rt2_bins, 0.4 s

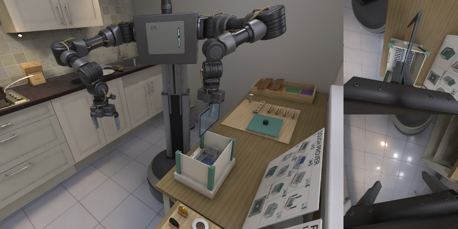R 491 -257 937, 0 0 -100, 0 100 0, 110. L 454 258 1009, 0 0 -100, 46 89 0, 3. Base. Camera 1212 241 1413, -86 -19 -47, -18 98 -6

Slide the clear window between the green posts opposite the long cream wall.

0 128 128 128 128 128 128 0 160 78 130 128 128 128 255 128 128 128
